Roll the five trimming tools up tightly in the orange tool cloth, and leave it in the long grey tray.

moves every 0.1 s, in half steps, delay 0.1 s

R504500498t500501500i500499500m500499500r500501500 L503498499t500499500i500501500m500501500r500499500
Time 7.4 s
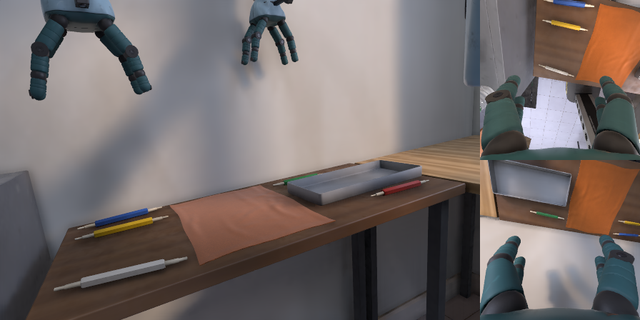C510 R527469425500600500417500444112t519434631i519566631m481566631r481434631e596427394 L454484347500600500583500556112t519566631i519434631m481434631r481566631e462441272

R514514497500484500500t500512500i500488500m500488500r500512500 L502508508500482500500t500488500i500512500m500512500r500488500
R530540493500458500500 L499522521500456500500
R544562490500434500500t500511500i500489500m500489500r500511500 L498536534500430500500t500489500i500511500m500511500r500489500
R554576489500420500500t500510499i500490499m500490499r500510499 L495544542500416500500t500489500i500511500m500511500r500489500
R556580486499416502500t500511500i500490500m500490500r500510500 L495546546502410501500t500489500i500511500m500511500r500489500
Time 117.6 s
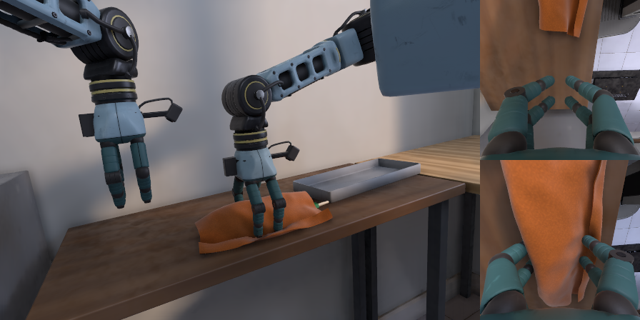C510 R508548366500600500533500406065t518459631i519540631m481540631r481458631e575469394 L461524346500600500537500407015t518515632i519484631m481484631r481516631e445453273

R506500494i500506500e498494499
Ri500506500m500506499
R503498495
R502496496i500501500m500500499r500499500
R503478499i500499500m500497500
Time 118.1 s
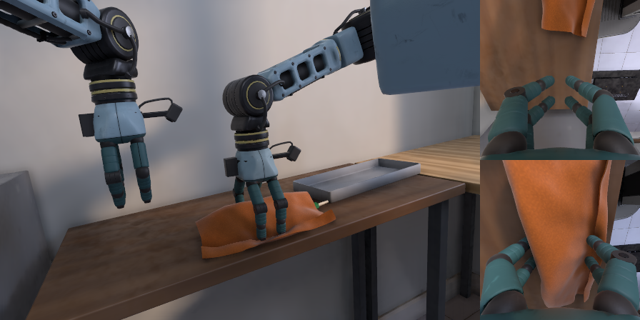C510 R508548365500600500533500406076t518455631i519547631m481549631r481456631e575468394 L461524346500600500537500407015t518515632i519484631m481484631r481516631e445453273

R503458499
R506442501
R512434502500504500500i500499500
R536442506500512500500
R559454514500522500500
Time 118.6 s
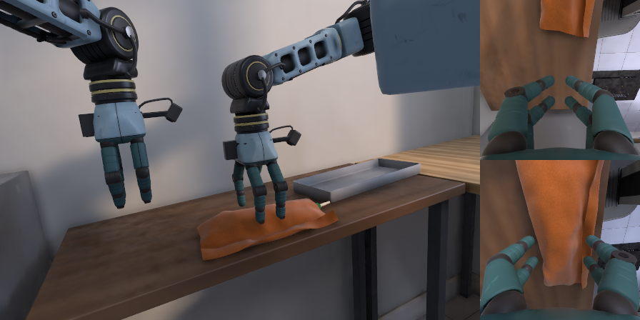C510 R509540365500600500532500405075t518455631i519546631m481546631r481455631e576464395 L461524346500600500537500407015t518515632i519484631m481484631r481516631e445453273

R579466518500530500500
R590474522500534500500
R595478522501536498500
R591482520499536497500
R567488514499526497500
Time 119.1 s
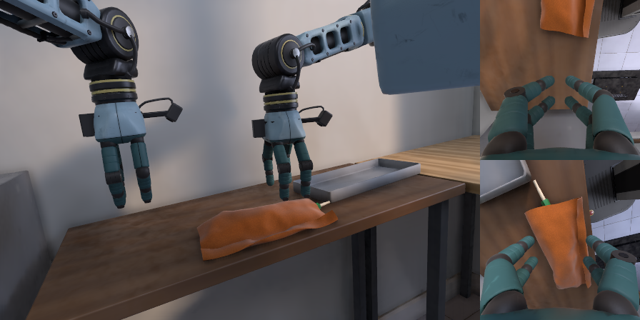C510 R522534369499600500515501401075t518455631i519546631m481546631r481455631e589459402 L461524346500600500537500407015t518515632i519484631m481484631r481516631e445453273

R542494507
hold
hold
R503498499
hold
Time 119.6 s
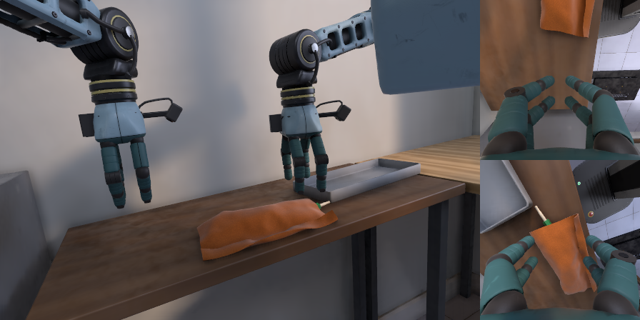C510 R531532371500600500504500400075t518455631i519546631m481546631r481455631e596458405 L461524346500600500537500407015t518515632i519484631m481484631r481516631e445453273

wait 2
Rt500504501i500498501m500498501r500501501
Rt500523505i500490505m500490505r500509505
Rt500544503i500479508m500479508r500521508
Rt500561494i500473507m500472508r500527508
Rt500560482i500473504m500472505r500527504
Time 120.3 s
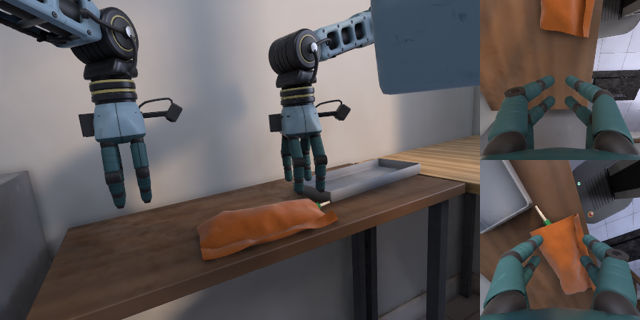C510 R531532371500600500504500400047t518475636i519538636m481538635r481462635e596458405 L461524346500600500537500407015t518515632i519484631m481484631r481516631e445453273

Rt500541481
Rt500524484m500486499
Rt500512491i500489500m500492498
Rt496506494i500481495m500496494r500508494
Rt489494499i500481483m500500483r500504484
